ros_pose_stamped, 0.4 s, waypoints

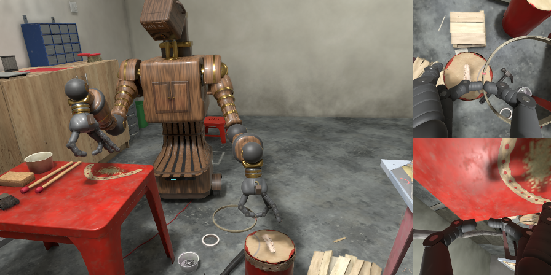R 749 -172 605, 38 19 -91, -82 52 -23, 18, tips 0 -19 129, 23 102 129, 0 17 131, -23 99 133. L 730 386 346, 34 4 -94, 4 -100 -3, 0, tips 0 11 129, 23 -77 145, 0 -6 130, -23 -79 145. Camera 1622 314 980, -94 -9 -34, -8 100 -5
right_pose: {position: {x: 0.7487, y: -0.1724, z: 0.6046}, orientation: {x: -0.488, y: 0.846, z: -0.011, w: 0.216}}
right_gripper: {position: 0.0185}
right_thumb: {thumb_x: 0.0000, thumb_y: -0.0189, thumb_z: 0.1289}
right_index: {index_x: 0.0230, index_y: 0.1024, index_z: 0.1293}
right_middle: {middle_x: 0.0000, middle_y: 0.0172, middle_z: 0.1307}
right_ring: {ring_x: -0.0230, ring_y: 0.0986, ring_z: 0.1327}
left_pose: {position: {x: 0.7297, y: 0.3862, z: 0.3458}, orientation: {x: -0.984, y: -0.018, z: -0.174, w: 0.016}}
left_gripper: {position: 0.0000}
left_thumb: {thumb_x: 0.0000, thumb_y: 0.0113, thumb_z: 0.1287}
left_index: {index_x: 0.0230, index_y: -0.0772, index_z: 0.1449}
left_middle: {middle_x: 0.0000, middle_y: -0.0056, middle_z: 0.1304}
left_ring: {ring_x: -0.0230, ring_y: -0.0787, ring_z: 0.1448}

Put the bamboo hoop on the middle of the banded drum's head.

right_pose: {position: {x: 0.7494, y: -0.1808, z: 0.6045}, orientation: {x: -0.483, y: 0.848, z: -0.017, w: 0.217}}
right_gripper: {position: 0.0183}
right_thumb: {thumb_x: 0.0000, thumb_y: -0.0182, thumb_z: 0.1284}
right_index: {index_x: 0.0230, index_y: 0.1023, index_z: 0.1294}
right_middle: {middle_x: 0.0000, middle_y: 0.0174, middle_z: 0.1306}
right_ring: {ring_x: -0.0230, ring_y: 0.1028, ring_z: 0.1287}
left_pose: {position: {x: 0.7059, y: 0.4609, z: 0.2830}, orientation: {x: -0.980, y: -0.087, z: -0.173, w: 0.042}}
left_thumb: {thumb_x: 0.0000, thumb_y: -0.0021, thumb_z: 0.1197}
left_index: {index_x: 0.0230, index_y: -0.0773, index_z: 0.1449}
left_middle: {middle_x: 0.0000, middle_y: 0.0157, middle_z: 0.1142}
left_ring: {ring_x: -0.0230, ring_y: -0.0784, ring_z: 0.1450}
